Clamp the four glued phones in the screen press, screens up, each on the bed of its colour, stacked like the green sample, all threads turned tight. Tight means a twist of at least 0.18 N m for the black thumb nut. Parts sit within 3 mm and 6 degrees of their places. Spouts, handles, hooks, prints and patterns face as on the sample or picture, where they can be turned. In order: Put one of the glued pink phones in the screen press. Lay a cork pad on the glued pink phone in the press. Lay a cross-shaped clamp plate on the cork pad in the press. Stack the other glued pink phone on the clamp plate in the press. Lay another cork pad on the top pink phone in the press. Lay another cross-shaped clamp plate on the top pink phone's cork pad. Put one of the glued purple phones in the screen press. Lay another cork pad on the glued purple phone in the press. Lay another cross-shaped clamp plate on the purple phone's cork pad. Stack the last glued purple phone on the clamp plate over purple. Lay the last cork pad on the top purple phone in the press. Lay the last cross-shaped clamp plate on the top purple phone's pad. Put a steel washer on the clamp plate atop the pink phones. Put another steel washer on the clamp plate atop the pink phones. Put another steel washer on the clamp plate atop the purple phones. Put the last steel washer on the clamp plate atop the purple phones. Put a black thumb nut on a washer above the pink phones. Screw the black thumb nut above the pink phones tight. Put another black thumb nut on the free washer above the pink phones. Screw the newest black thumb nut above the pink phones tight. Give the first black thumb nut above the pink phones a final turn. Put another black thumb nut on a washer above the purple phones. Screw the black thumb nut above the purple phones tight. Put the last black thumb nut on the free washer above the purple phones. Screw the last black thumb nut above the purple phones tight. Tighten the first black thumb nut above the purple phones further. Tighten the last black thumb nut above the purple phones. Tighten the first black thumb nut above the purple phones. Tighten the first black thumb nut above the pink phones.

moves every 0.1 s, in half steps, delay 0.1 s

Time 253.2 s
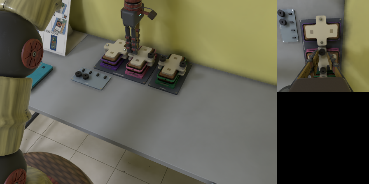C547 R494662468499600500543500590031e464540383

R477498491
R511498478
R538496471
R540494486
R518494504
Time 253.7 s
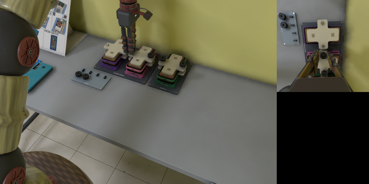C547 R493663468500600501543499590031e463539382

R485496522
R467498522
R465498509
R479498494
R513496476
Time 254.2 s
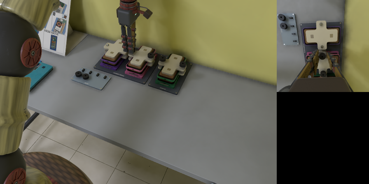C547 R491662470500600499543501590031e462540384

R538494471
R540494486
R517494506
R485496522
R465498522
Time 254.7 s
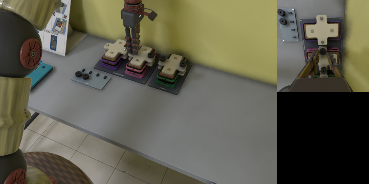C547 R495662467500600501543500590031e464540382

R463498511
R479498494
R513496476
R539494469
R540494486
